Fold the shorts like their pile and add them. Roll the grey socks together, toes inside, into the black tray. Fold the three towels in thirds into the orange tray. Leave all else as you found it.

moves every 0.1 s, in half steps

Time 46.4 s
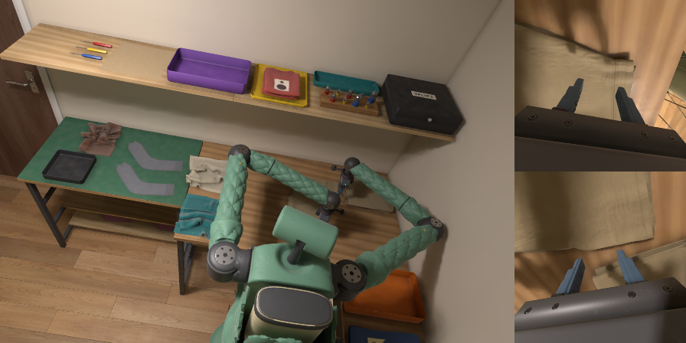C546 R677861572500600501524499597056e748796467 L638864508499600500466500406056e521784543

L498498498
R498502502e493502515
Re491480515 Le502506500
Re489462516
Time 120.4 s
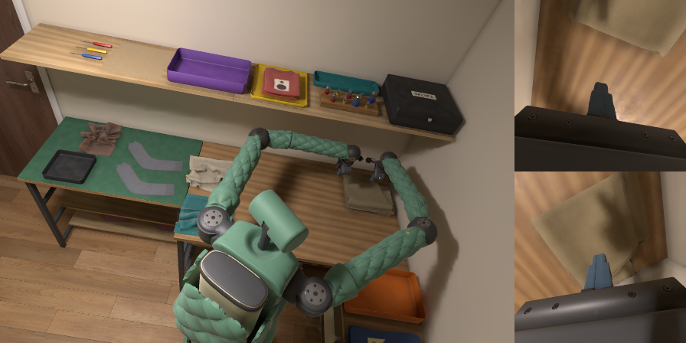C546 R720840578502598518527482595000e711766442 L671840584502598518507518402000e543781575

hold
R496496497498500500500 L496496497
hold
hold
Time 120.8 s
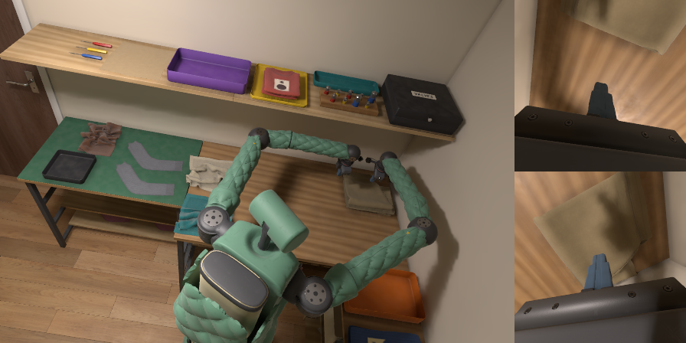C546 R720840578502599517527483595000e711765442 L670840583501599517507517402000e542781575

R501496496500504500540 L500496498500496498540
R505496493500510500540 L503498494500492498540
R512498488500516502540 L510500488498484498540
R517500483497524504540 L519500483496476497540
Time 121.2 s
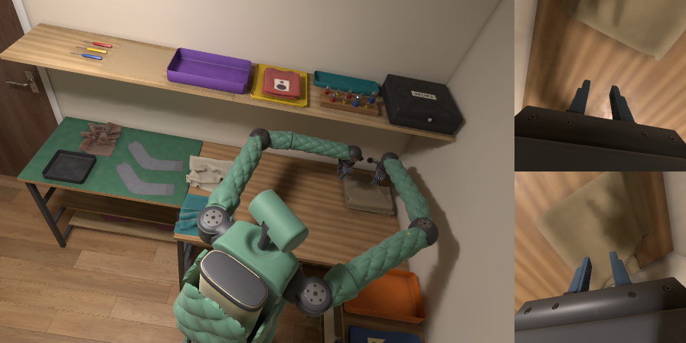C546 R723840576502599516536484592043e712765441 L673841581501599517517516403045e544781574

R522502480497530504540e495510515 L524502480496470497540
R524504478495534503526 L526504479494466497523
R524504478495534503500 L526506479494466497500e548518481
R522506478497534504500 L527508477497466495500e548518481
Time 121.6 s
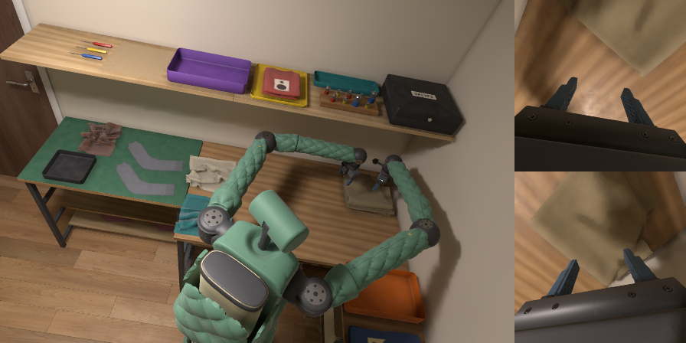C546 R728842572503599513558488580076e712765439 L679842577500599513541512409075e551783572

R523506476497536504500 L527508477497464495500e546520480
R521508477495534505500 L527510477494466497500e549522479
R520510479495534505500 L524512478494466497500
R518512479497536504500 L526514479497466495500
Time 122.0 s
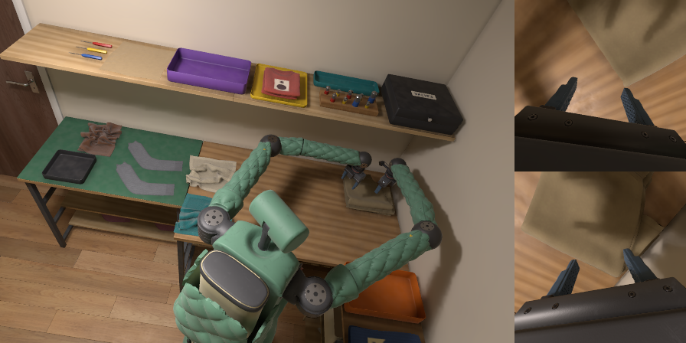C546 R733845568502600510576492565076e713765438 L685845573499600510561508421075e558785569

R516514479497534504500e497518516 L526512479497466495500
R516512479495534503500 L527512477495466495500
R514512480495534503500 L525514476495466495500
R514514480497534504500 L524516478496466497500
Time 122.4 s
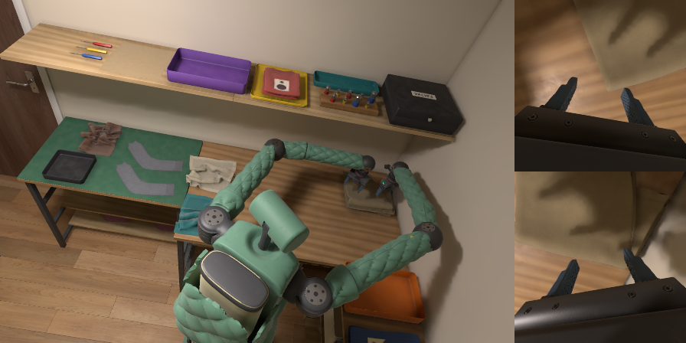C546 R738849563501600506592497540076e714765436 L692849567500600506582503442075e564788566

R514516478497534504500 L529516477496466497500
R515518476496534501500e496522520 L531516475496466497500
R515522476496532501500e494520521 L531520473496468499500e550524471
R512522478496532501500 L532524471496468499500e556526464
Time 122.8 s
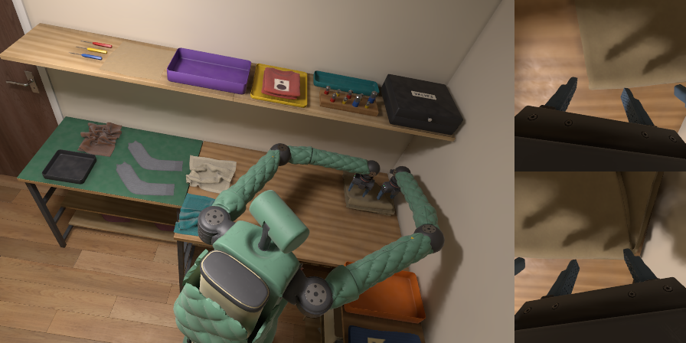C546 R742854558500600503599499516076e715766434 L699854562500600503594501465075e571792561

R510524479496532501500 L529528473496468499500e549532466
R507526483496532501500 L522530478496468499500e542534469
R504530489498528500500 L515530486496472497500
R501534492498522500500 L506532491498478498500
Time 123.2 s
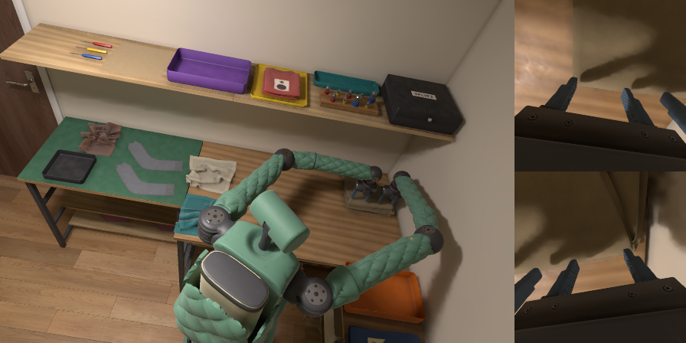C546 R743861555500600501600500494076e716768434 L704861558500600500599500486075e577796557

R499532496498512500500 L500532498500488500500
R496532497 L498534500500496500500
R496532497500500500500 L498532500
R498528500 L496528497
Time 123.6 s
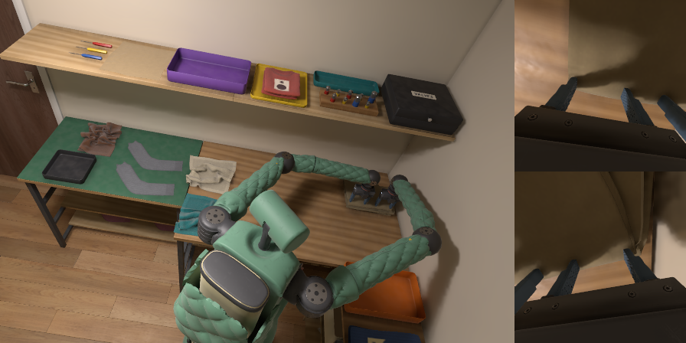C546 R744869554500600500599500490076e716772435 L705869558500600500600500490075e577801557

R498520500 L496520497
R496512499 L498512500
R498510498500500500497 L498508500
R498508498500500500496 L498506498
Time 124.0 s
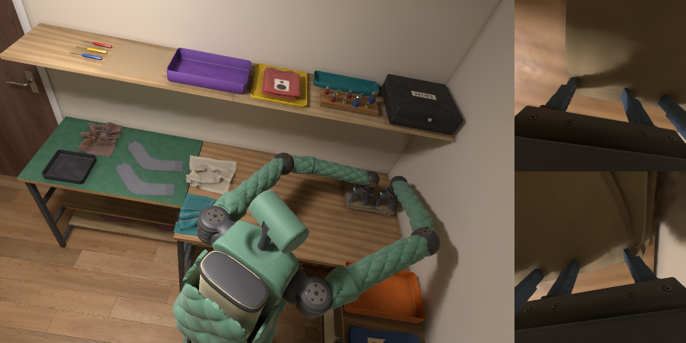C546 R744870555500600501599500490077e716774436 L704871558500600500600500490075e578803556

R498508498498500500509
hold
hold
hold
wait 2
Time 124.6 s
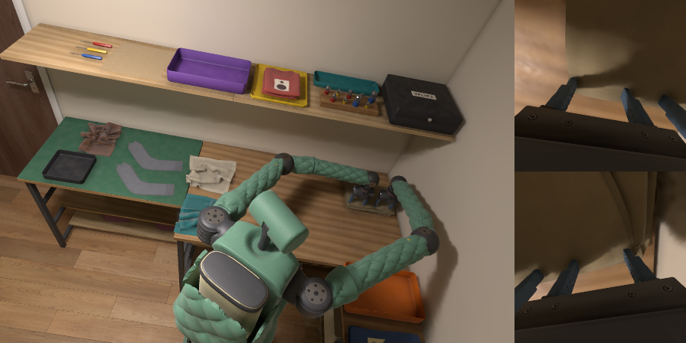C546 R744871555500600500599500490076e716774437 L705871558500600500600500490075e578803556

R498500498e492516519 L498500498
R498494498e490508519 L496494497
R496482497 L496480497e514496490
R496468497 L496466499e510488492
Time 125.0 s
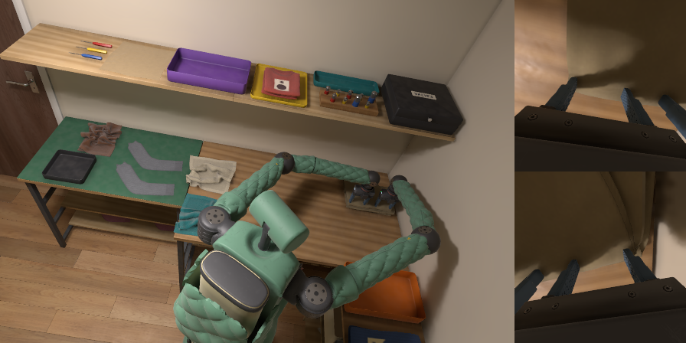C546 R744869555500600499599500490076e716772436 L705870558500600500600500490075e578801556

R494456497 L494456499e512488492
R492450499 L493452497e510488492
R490448500 L490450498
R490454500 L484456501
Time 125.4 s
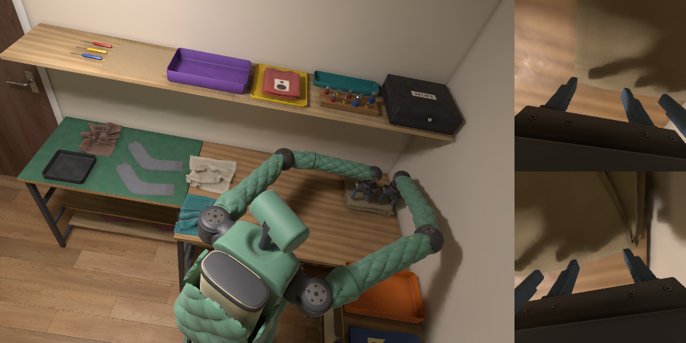C546 R743859554500600500599500490076e716767435 L703859558500600500599500490075e576796558

R484462499 L467462502
R478462500 L451462501
R469460500 L433460502
R464460499 L420460501e443488534
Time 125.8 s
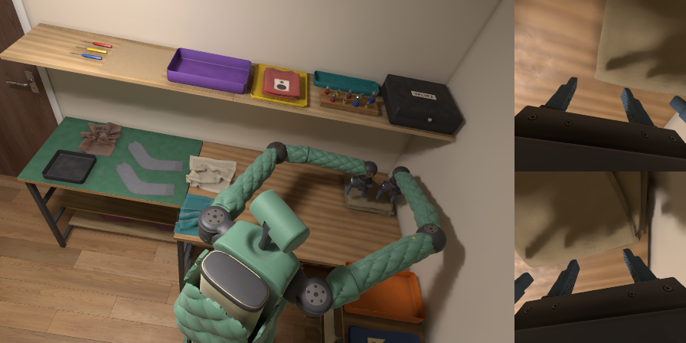C546 R738852555500600500599500490076e715763433 L692852558500600500599500490075e566792564

R460464499e489490514 L412464502e437488533
R458466498 L406468501e430496536
R457470500 L402472500e424498535
R459476500 L402476502e427502531
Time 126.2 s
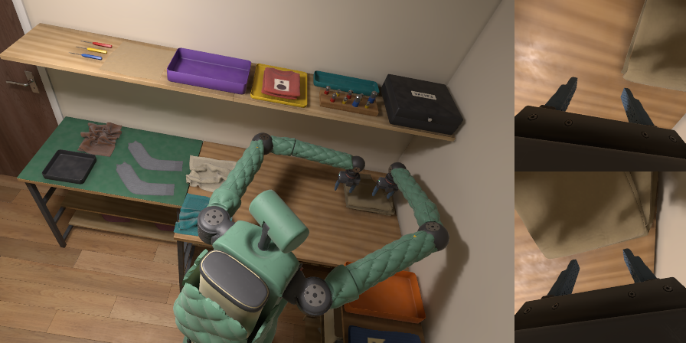C546 R729845555500600500599500490076e714758432 L672845558501600501599499490075e548788573

R463482501 L408482501e432504526
R465486500 L414486502e433500522
R466490498 L416492501
R468488498 L416490501
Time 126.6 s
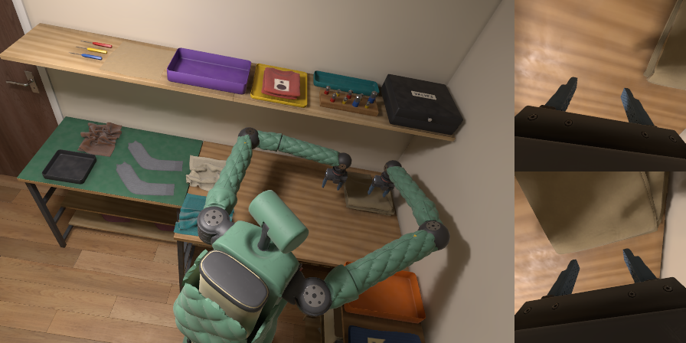C546 R722843555500600500599500490076e713755431 L654843559500600500599500490075e530786579

R465488500 L418490501
R465490500 L416490503
R467490500 L414492502e431504511
R465492500 L412492502e429502509
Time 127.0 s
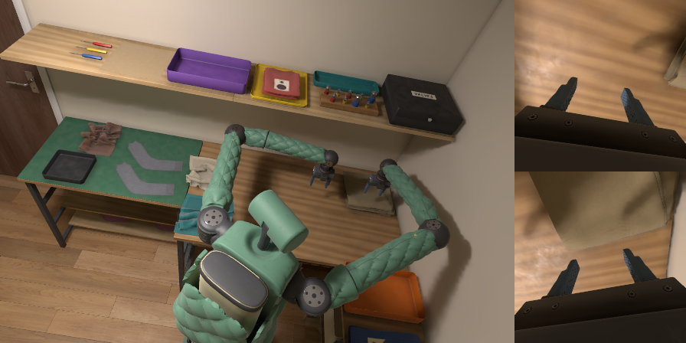C546 R716842555500600500599500490076e713754431 L637842560500600500599500490075e513786582

R465492500 L414492502e429508507
R468492498 L414492502e428508505
R468492498 L412494502e424506502
R468494498 L410494501e421506499
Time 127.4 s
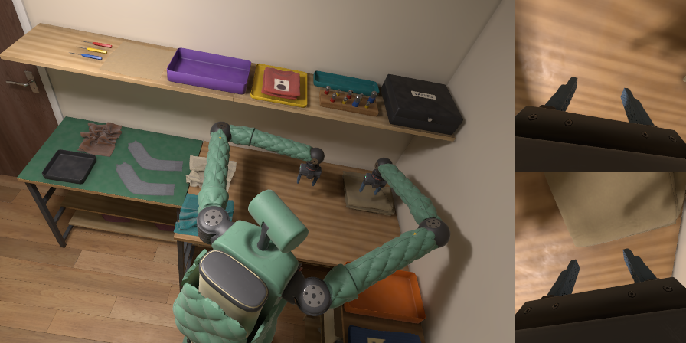C546 R708841555500600500599500490076e712752431 L616841560500600500599500490075e494786583

R468494498 L412494502
R470494498 L412496502
R474494499 L418496501
R476496498e492504521 L429496499
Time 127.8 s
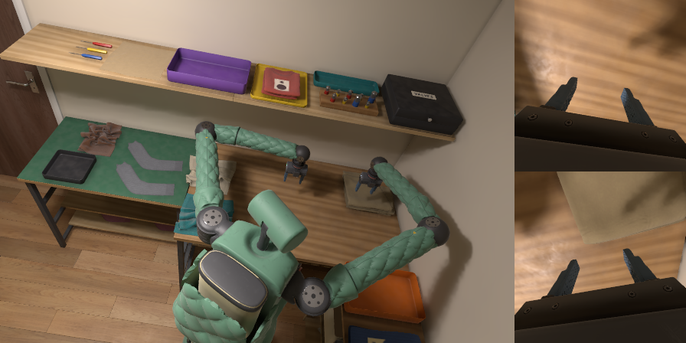C546 R702840555500600500599500490076e711751432 L598840561501600500599499490075e475787582

R484498497 L451498499
R493498497 L472498499
R496500497 L488498498
hold
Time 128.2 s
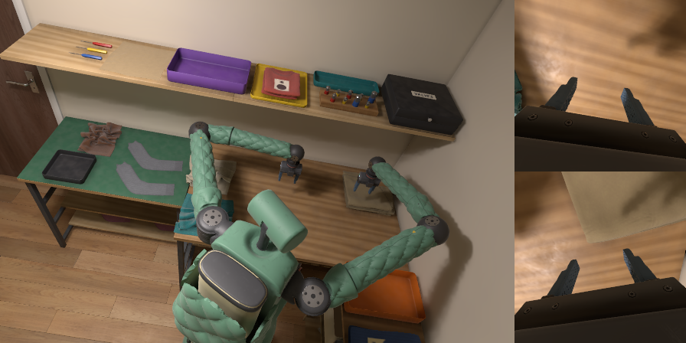C546 R700840555500600499599500490076e711750433 L593840561500600500599500490075e468787581

L500496498
hold
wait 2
R501496496 L503498496
R503498494
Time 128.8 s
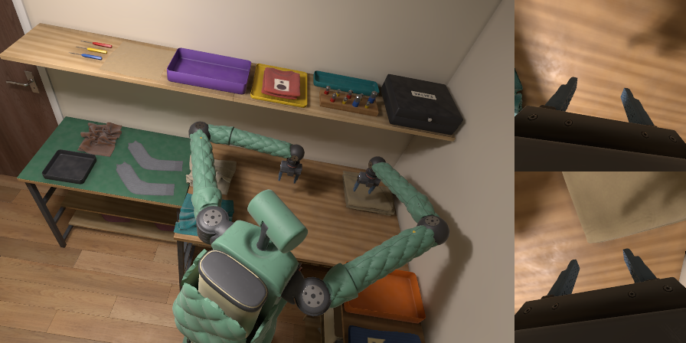C546 R700840555500600499599500490076e711750433 L592840561500600500599500490075e468787581

L503498496
hold
hold
hold
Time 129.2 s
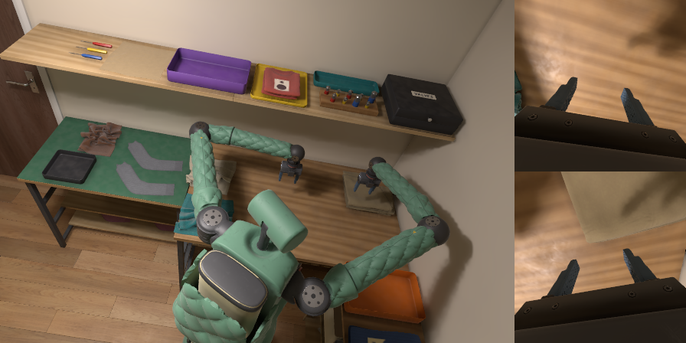C546 R700840555500600499599500490076e711750432 L593840561500600500599500490075e468787581

B499503503
B497510513
B493519527
B488530541
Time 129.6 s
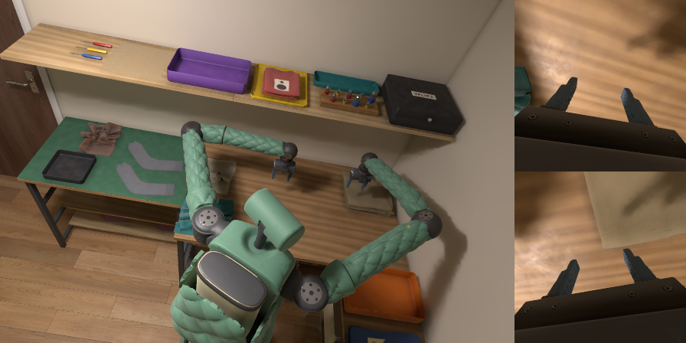C546 R686841565499600500600501496076e705750441 L579840565499600500600501496075e457787579

B485539553
B483544562
B480549569
B478553574
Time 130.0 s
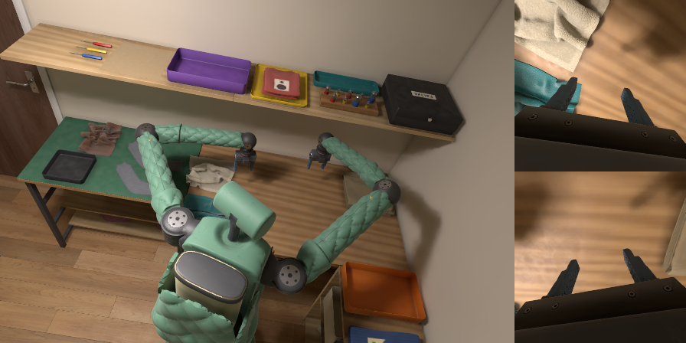C546 R629840595500600499599500515076e675749475 L523840575500600500599500515075e405787565

B478552572
B479550571
R503498496502500500500 B481546566
B485539556
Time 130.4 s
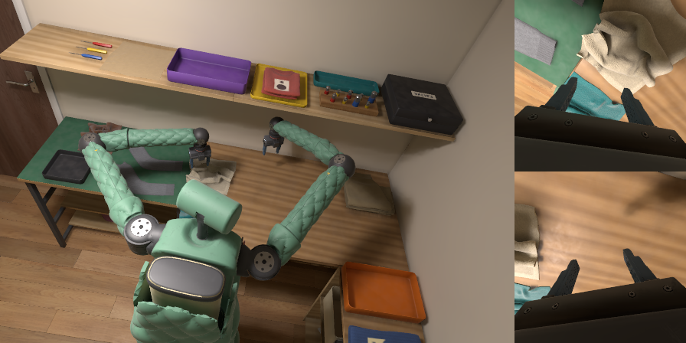C546 R564840614501600500594499535076e633749506 L465840572501600500594499535075e350787538

B488531544
B491523532
R506498499 B496512516
B499506505
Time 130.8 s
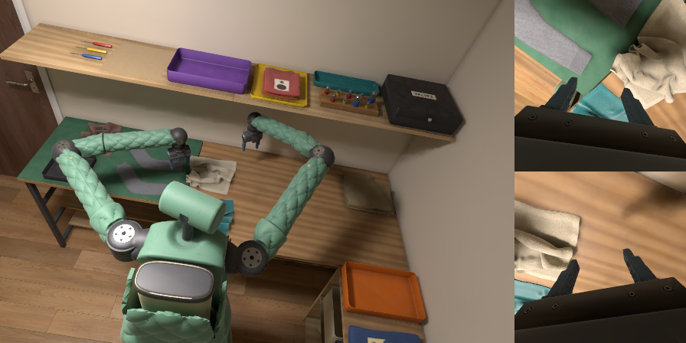C546 R540840618501600500591499542076e613750517 L444840569500600500591500542075e328787523

B500508501
B501515499
B501524498
B502533498
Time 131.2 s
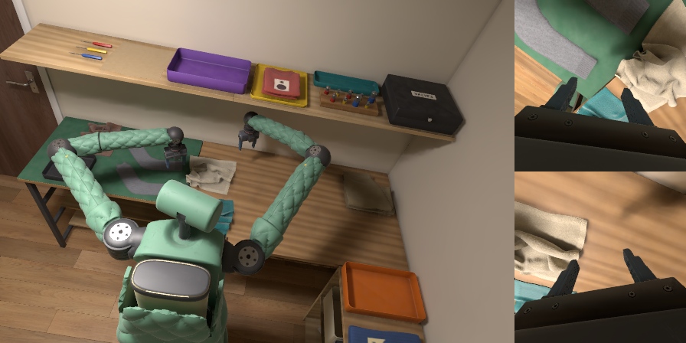C546 R533840619500600500591500542076e605750519 L437840570500600500591500542075e321787523

B502540499
B502545499
B502550499
B503555499
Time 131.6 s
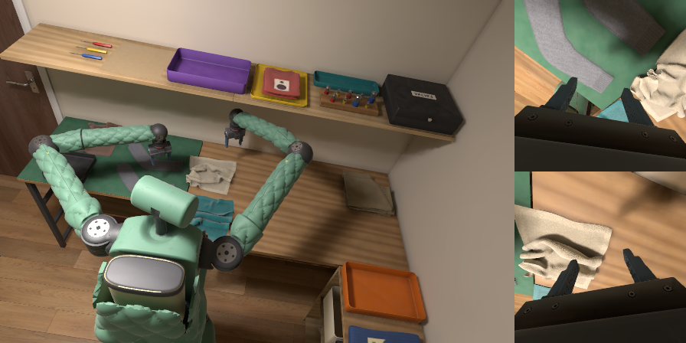C546 R512840621500600500591500542076e586750521 L416840572500600500591500542075e302787526

B503557499
B502560499
B502560500
B503558500
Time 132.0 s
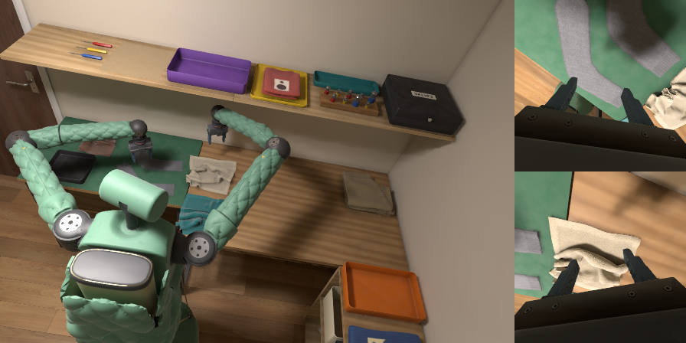C546 R486840624500600500591500541076e561750523 L391840576500600500591500541075e277787529

B503556500
B502553499
B502549500
B502543500
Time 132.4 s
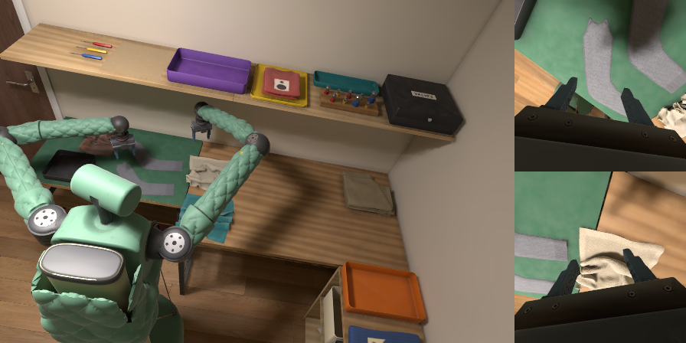C546 R467840627500600500591500541076e538750526 L371840578500600500591500541075e254787533

B501536500
B501530500
B501522500
B501513500
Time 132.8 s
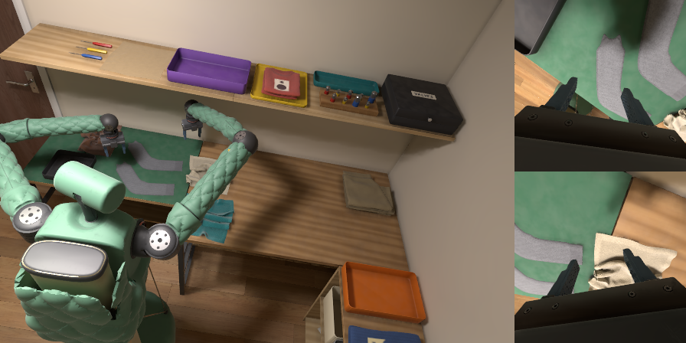C546 R453840629500600500591500541076e525750528 L357840580500600500591500541075e241787535

hold
hold
hold
hold
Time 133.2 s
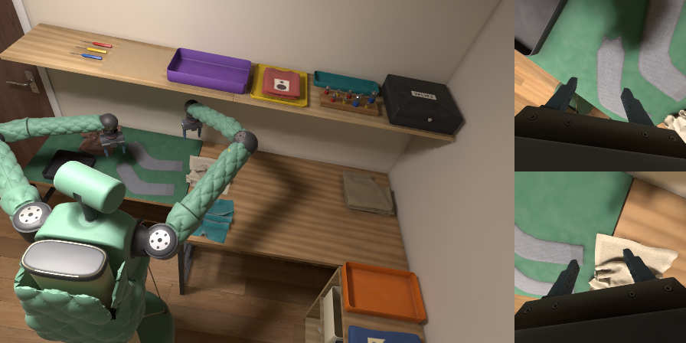C546 R453840629500600500591500541076e524750528 L357840580500600500591500541075e239787535

hold
hold
hold
hold
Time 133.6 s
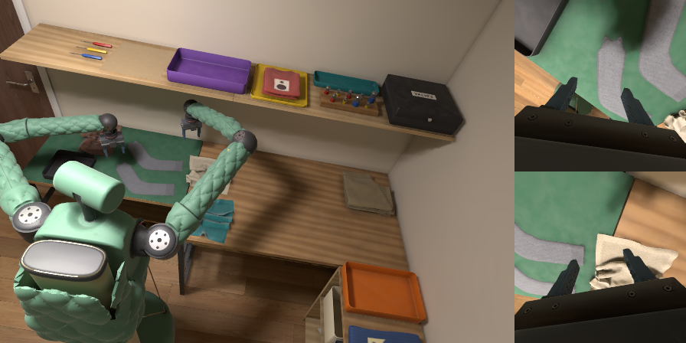C546 R453840629500600500591500541076e524750528 L357840580500600500591500541075e239787535

R501498496500500500492 L502498498500500500492
R498498487 L502498500500504500500
R493500474500502500500 L501500504500510500500
R486504453500506502492 L500504510500518500492
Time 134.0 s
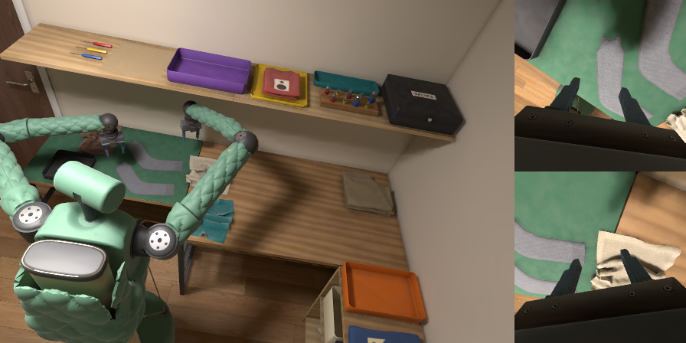C546 R451841625500600500592500540060e525749527 L357841581500600500593500536060e239787535

R480510435500508502500e512498490 L501508518500524498500
R474512422500508502492e512494488 L502512523500530498493
R471514415500510502500e512496488 L500514522500534498500
R473518414500512502494e514500488 L500518522498538498500
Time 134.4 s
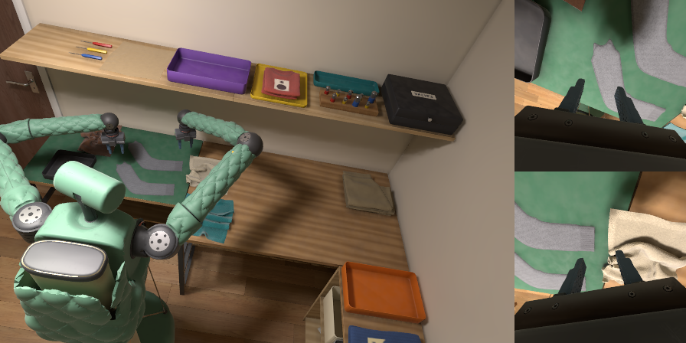C546 R446844608499600500594501533046e529746522 L357844587502600499599498513052e240790536

R473518418500510502500 L500518522498538498500
R476520422497510504500e523530496 L500520522500536498500
R478524425497510504500e524544500 L500520520500536498500
R479524429499510504500e514528501 L501522518500536498500
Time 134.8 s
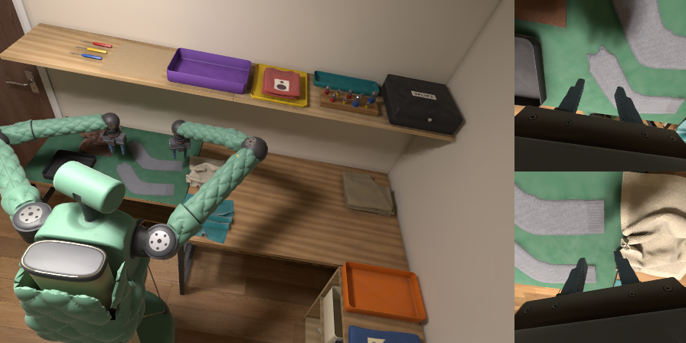C546 R440850592497600500597503526046e535749519 L356849592503600498599497485052e241793537

R478522433500512502500 L501524516500538498500
R479522437500512502500 L499524514500538498500
R483526440500510502500 L500524512500538498500
R486528444499510504500 L500526510500536498500e512512510
